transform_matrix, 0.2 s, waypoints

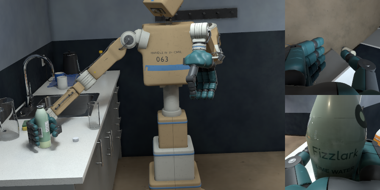R 595 -667 92, 99 12 -1, 12 -99 0, 63, tips 0 -66 180, 43 23 180, 14 23 180, -14 23 180, -43 23 180. L 761 76 320, 36 -8 -93, 78 -53 34, 49, tips 0 39 180, 43 -35 184, 14 -35 184, -14 -35 184, -43 -35 184. Camera 2326 -108 772, -96 -3 -28, -2 100 -5
right matrix: 0.013 0.117 0.993 0.595 -0.001 -0.993 0.117 -0.667 1.000 -0.003 -0.012 0.092; gripper: 0.063; thumb: 0.000 -0.066 0.180; index: 0.043 0.023 0.180; middle: 0.014 0.023 0.180; ring: -0.014 0.023 0.180; little: -0.043 0.023 0.180
left matrix: 0.521 0.776 0.355 0.761 0.844 -0.530 -0.081 0.076 0.125 0.342 -0.931 0.320; gripper: 0.049; thumb: 0.000 0.039 0.180; index: 0.043 -0.035 0.184; middle: 0.014 -0.035 0.184; ring: -0.014 -0.035 0.184; little: -0.043 -0.035 0.184

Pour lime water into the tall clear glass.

right matrix: 0.013 0.116 0.993 0.596 -0.001 -0.993 0.116 -0.667 1.000 -0.002 -0.012 0.092; gripper: 0.048; thumb: 0.000 -0.066 0.181; index: 0.043 0.006 0.173; middle: 0.014 0.006 0.173; ring: -0.014 0.006 0.173; little: -0.043 0.006 0.173
left matrix: 0.521 0.777 0.355 0.761 0.845 -0.529 -0.080 0.076 0.125 0.342 -0.931 0.320; gripper: 0.048; ring: -0.014 -0.036 0.184
